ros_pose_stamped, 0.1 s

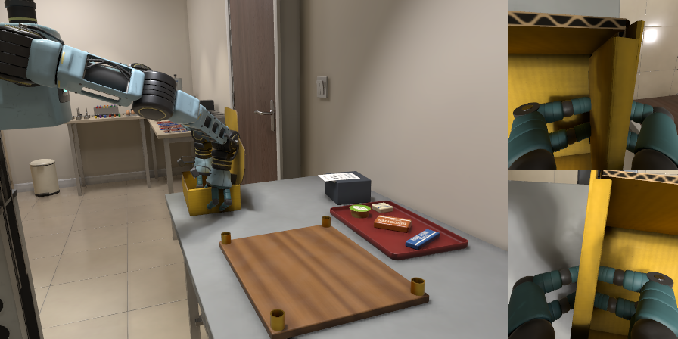R 483 -48 4, -25 -6 -97, -6 100 -4, 3, tips 19 -11 107, 19 8 104, -19 4 104, -19 -17 108. L 503 180 2, -5 13 -99, 10 99 12, 3, tips 19 11 107, 19 -8 103, -19 -8 104, -19 12 106. Base. Camera 236 -1130 401, 32 92 -24, 94 -34 -4
right_pose: {position: {x: 0.4827, y: -0.0476, z: 0.0039}, orientation: {x: 0.026, y: -0.991, z: 0.026, w: 0.125}}
right_gripper: {position: 0.0031}
right_thumb: {thumb_x: 0.0187, thumb_y: -0.0110, thumb_z: 0.1072}
right_index: {index_x: 0.0186, index_y: 0.0083, index_z: 0.1045}
right_middle: {middle_x: -0.0186, middle_y: 0.0039, middle_z: 0.1043}
right_ring: {ring_x: -0.0186, ring_y: -0.0174, ring_z: 0.1077}
left_pose: {position: {x: 0.5026, y: 0.1800, z: 0.0021}, orientation: {x: -0.049, y: -0.996, z: -0.062, w: 0.030}}
left_gripper: {position: 0.0025}
left_thumb: {thumb_x: 0.0186, thumb_y: 0.0110, thumb_z: 0.1073}
left_index: {index_x: 0.0186, index_y: -0.0077, index_z: 0.1035}
left_middle: {middle_x: -0.0186, middle_y: -0.0075, middle_z: 0.1040}
left_ring: {ring_x: -0.0186, ring_y: 0.0118, ring_z: 0.1060}
base: {forward: 0.0000, left: 0.0000, turn_left: 0.000}

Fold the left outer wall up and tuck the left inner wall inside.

right_pose: {position: {x: 0.4823, y: -0.0485, z: -0.0037}, orientation: {x: 0.024, y: -0.992, z: 0.025, w: 0.125}}
right_gripper: {position: 0.0000}
right_thumb: {thumb_x: 0.0186, thumb_y: -0.0031, thumb_z: 0.1038}
right_index: {index_x: 0.0186, index_y: 0.0004, index_z: 0.1009}
right_middle: {middle_x: -0.0186, middle_y: -0.0003, middle_z: 0.1016}
right_ring: {ring_x: -0.0186, ring_y: -0.0154, ring_z: 0.1071}
left_pose: {position: {x: 0.5027, y: 0.1766, z: 0.0012}, orientation: {x: -0.042, y: -0.998, z: -0.009, w: 0.035}}
left_gripper: {position: 0.0000}
left_thumb: {thumb_x: 0.0186, thumb_y: -0.0030, thumb_z: 0.0943}
left_index: {index_x: 0.0186, index_y: -0.0002, index_z: 0.0989}
left_middle: {middle_x: -0.0186, middle_y: 0.0039, middle_z: 0.0979}
left_ring: {ring_x: -0.0186, ring_y: -0.0004, ring_z: 0.0954}
base: {forward: 0.0000, left: -0.0001, turn_left: 0.000}
